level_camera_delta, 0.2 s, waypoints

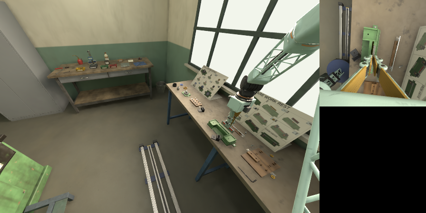R 526 615 545, 1 100 -2, 95 -1 31, 5. Base. Camera 728, 0 63 78, 100 0 0

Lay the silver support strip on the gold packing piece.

R491502510502500502495 B500500500
